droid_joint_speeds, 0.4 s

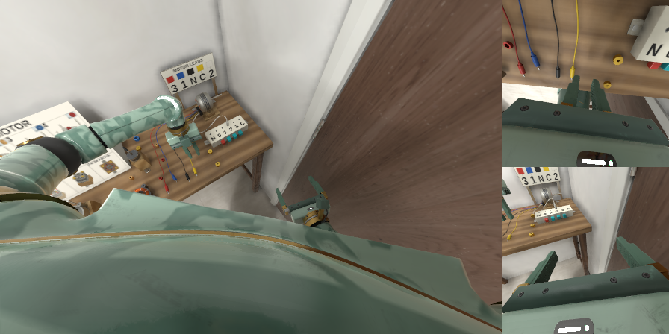R joints -37 -2 -10 119 56 -23 114, 311 -98 131, 84 42 -34, 49 -86 15, 110. L joints 37 49 -56 87 99 -98 -83, 392 310 82, -17 -14 -97, 62 -79 0, 22. Torso joints 457. Base. Camera 93 12 673, 43 9 -90, 19 -98 0

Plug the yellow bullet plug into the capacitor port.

[0.00, 0.00, 0.00, 0.00, 0.00, 0.00, 0.00, 0.00, -0.09, -0.07, 0.03, -0.46, 0.40, -0.07, -0.42, 0.80, 0.000, 0.000, 0.000, 0.000]
